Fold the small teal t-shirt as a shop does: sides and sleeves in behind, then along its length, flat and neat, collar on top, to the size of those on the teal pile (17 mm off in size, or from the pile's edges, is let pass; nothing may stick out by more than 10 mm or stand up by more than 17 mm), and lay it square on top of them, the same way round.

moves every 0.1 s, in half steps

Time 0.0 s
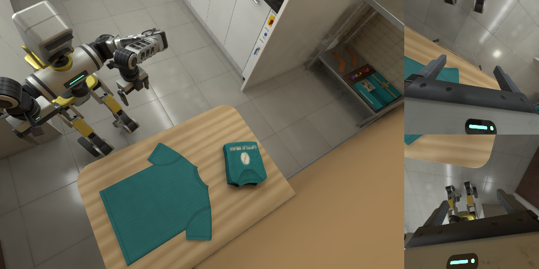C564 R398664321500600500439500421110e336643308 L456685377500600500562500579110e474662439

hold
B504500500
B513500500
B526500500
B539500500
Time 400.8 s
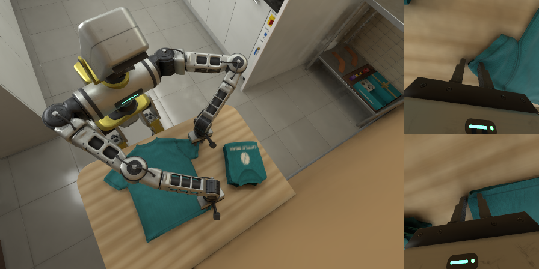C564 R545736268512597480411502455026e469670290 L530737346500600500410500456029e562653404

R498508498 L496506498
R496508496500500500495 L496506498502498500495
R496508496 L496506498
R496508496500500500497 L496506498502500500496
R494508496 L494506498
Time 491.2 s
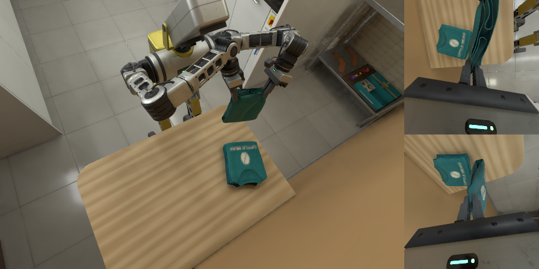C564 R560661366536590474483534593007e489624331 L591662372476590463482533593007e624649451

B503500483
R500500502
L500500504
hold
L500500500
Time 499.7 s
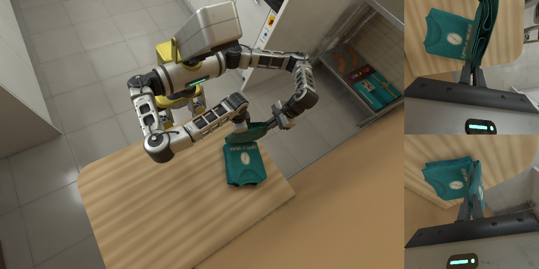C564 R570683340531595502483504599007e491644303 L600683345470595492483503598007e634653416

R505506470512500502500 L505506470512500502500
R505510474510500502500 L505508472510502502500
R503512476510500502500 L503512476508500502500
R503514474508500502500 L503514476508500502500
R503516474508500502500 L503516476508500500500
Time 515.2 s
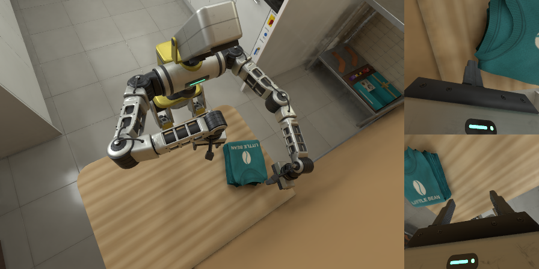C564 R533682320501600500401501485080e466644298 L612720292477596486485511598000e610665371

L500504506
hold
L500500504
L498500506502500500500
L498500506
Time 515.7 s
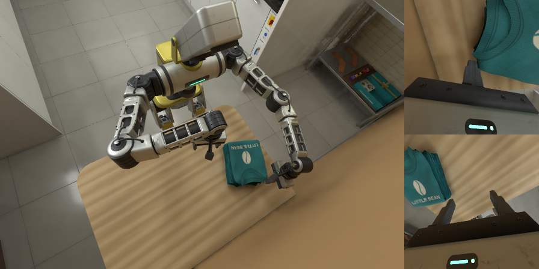C564 R533682320501600500401501485080e466644298 L612721294478597487485509598000e611665371

L498498506
L500498506
L500500504502500500500
L498500502
hold
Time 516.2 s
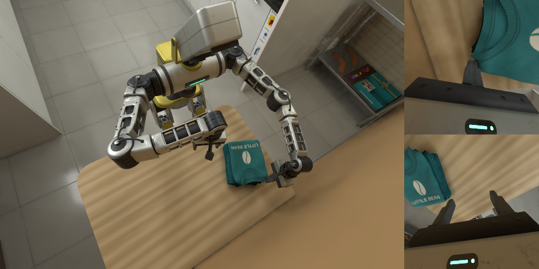C564 R533682320501600500401501485080e466644298 L612720295478597488485508599000e612665372

hold
hold
L502500496
L502500494498498500500
L502498492
L504498494
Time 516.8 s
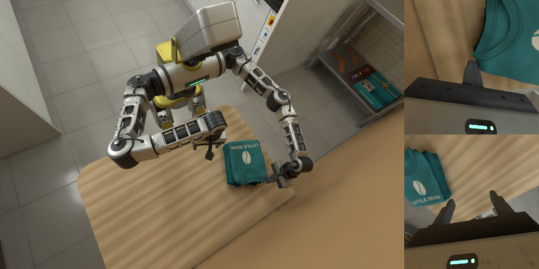C564 R533682320501600500401501485080e466644298 L612720294478597487484509598000e611665372

L500496494
L500496494498500500500
L502492496
L502488498
L500482498
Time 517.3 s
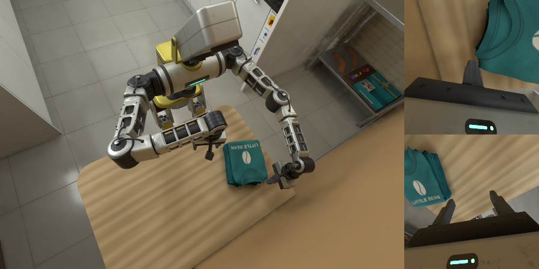C564 R533682320501600500401501485080e466644298 L612718293478597487484510598000e610664371

L502480498
L502478500
L502478500
L502480502
L500480502
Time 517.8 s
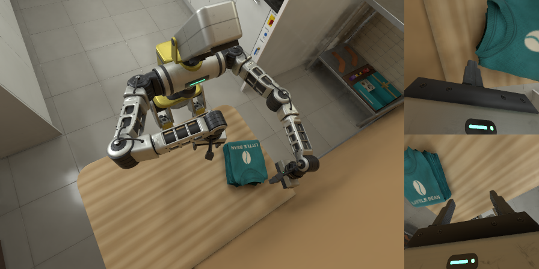C564 R533682320501600500401501485080e466644298 L613713293478597487484510598000e609661370

L502478502502500500500
L502478502
L500486502
hold
hold
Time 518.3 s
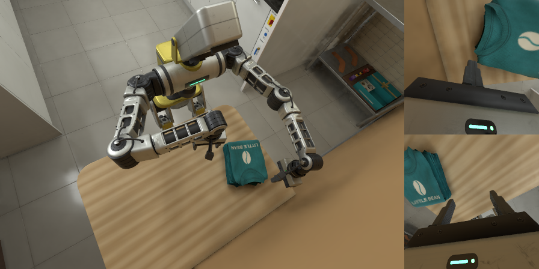C564 R533682320501600500401501485080e466644298 L613708293478597487484509598000e609659370

hold
L497498520504502498513
L491496542506502496526
L491496552504500496500
L489496552504500496512
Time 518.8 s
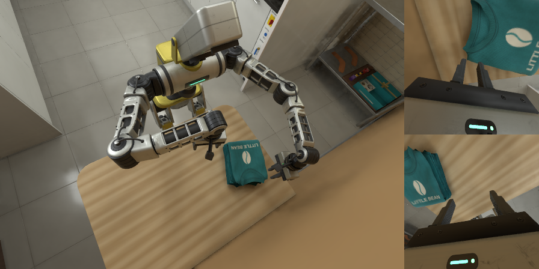C564 R533682320501600500401501485080e466645298 L611708302481598490485507599038e617658378

L489496548506500496500
L489498546506500496512e525486535
L491500546506500496500
L491500544504500496512
L491500544504500496500
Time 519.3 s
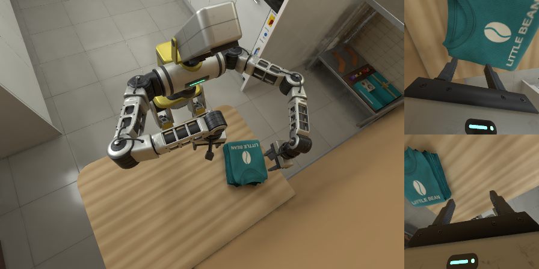C564 R533682320501600500401501485080e466645298 L609707314485599494485504599062e625656388

L491502544504500496514
L491504546504500496500
L491508546506500496510
L493510542506500496500
L493510536504500496504
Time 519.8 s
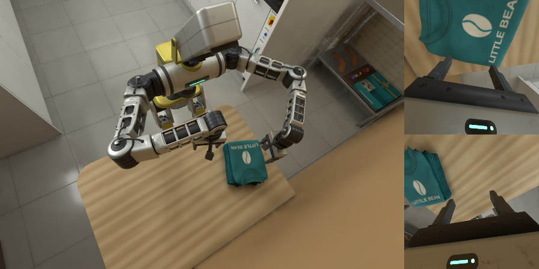C564 R533682320501600500401501485080e466645298 L607709327490599498485500599090e629656397

L495510530
L495510522502500498500
L496512514
L498512508
L500514504
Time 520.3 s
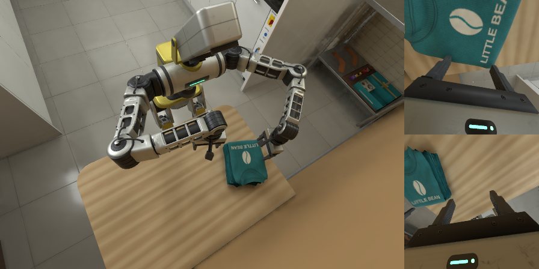C564 R533682320501600500401501485080e466645298 L606712332491600499485500599090e631657401

L500514502
L500514502
L500514502
L500516500
L500516500
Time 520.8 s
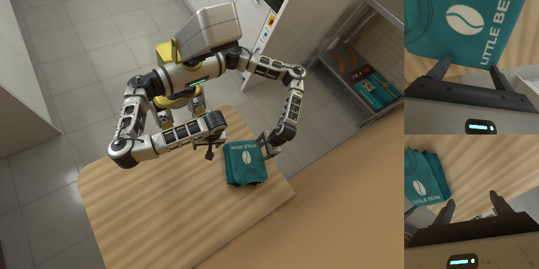C564 R533682320501600500401501485080e466645298 L606716332491600499485499599090e631658401

L500516500
L500514500
L500510500
hold
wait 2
L500504500
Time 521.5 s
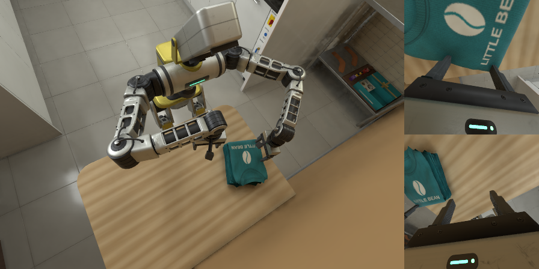C564 R533682320501600500401501485080e466645298 L606719332491600499485500599090e631660401

L500508500
L500512500
L498512502
L498512502
hold
L500514500
hold
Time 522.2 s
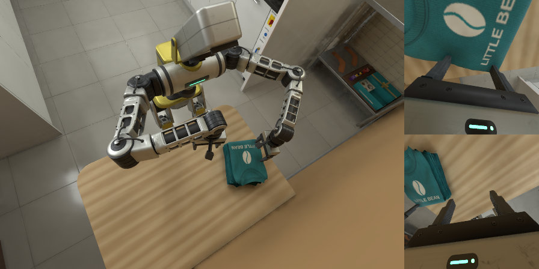C564 R533682320501600500401501485080e466645298 L606720332491600498485501599090e631660401

L498514502
hold
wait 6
L500500500
L500498502504498500500
L500496502
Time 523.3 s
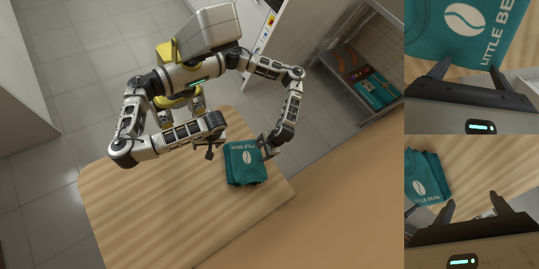C564 R533682320501600500401501485080e466645298 L606719332491600499484500599090e631660401

L500488502
L500482502
L500480502
L500480500
L500480500
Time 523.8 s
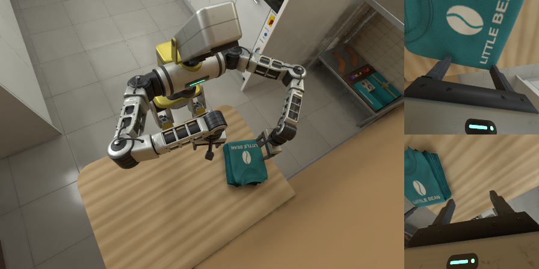C564 R533682320501600500401501485080e466645298 L606715332491600500484499599090e631658402

L500480500
L498482500
L500488500
hold
hold
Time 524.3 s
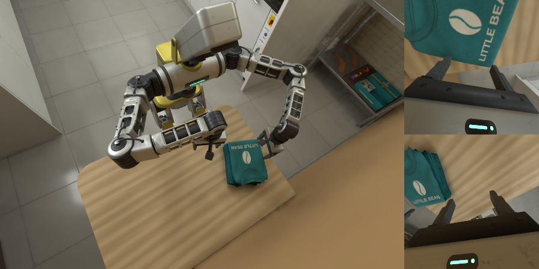C564 R533682320501600500401501485080e466645298 L606711332491600500484499599090e631657402

hold
R494500500 L500498498500502500480
R488498498e486490502 L500496498498502498460
R484496496e482486505 L500496498498500498460
R484496498e484494502 L500500500500500498464
R482496497 L500506498
